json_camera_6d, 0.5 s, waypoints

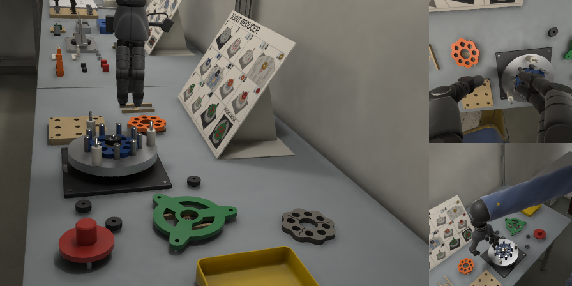R -179 -113 972, -8 92 39, 16 40 -90, 68, tips 0 -45 174, 15 45 176, -15 45 176. Base. Camera 450, 8 -91 -41
{"arm": {"position": [-0.179, -0.113, 0.972], "rotation": [0.984, 0.011, 0.176, 0.157, 0.399, -0.903], "gripper": 0.068, "thumb": [0.000, -0.045, 0.174], "index": [0.015, 0.045, 0.176], "middle": [-0.015, 0.045, 0.176]}, "base": [0.000, 0.000, 0.000]}

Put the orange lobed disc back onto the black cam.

{"arm": {"position": [-0.164, -0.115, 1.083], "rotation": [0.997, 0.073, 0.032, 0.001, 0.393, -0.920], "gripper": 0.069, "thumb": [0.000, -0.047, 0.175], "index": [0.015, 0.045, 0.177], "middle": [-0.015, 0.045, 0.176]}, "base": [0.000, 0.000, 0.000]}
